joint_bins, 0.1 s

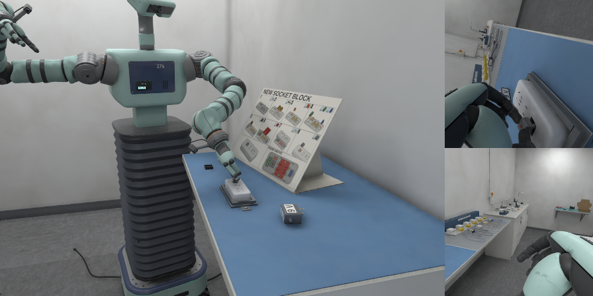R joints -29 80 73 121 126 -75 73, 353 -401 413, 36 60 -72, 93 -33 18, 39, tips 13 4 104, 13 74 105, 6 37 62. L joints 75 21 -75 58 48 -77 69, 663 92 40, 18 44 -88, -97 23 -9, 5, tips 15 -26 90, 15 -49 92, 5 -38 54. Torso joints 286. Base. Camera 1389 -300 373, -87 41 -28, 43 90 -1

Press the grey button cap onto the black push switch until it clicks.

128 128 128 128 128 128 128 125 128 128 128 128 128 128 128 128 128 127 127 126 129 121 125 134 0 128 128 128 128 128 128 128 128 128 128 128 128 128
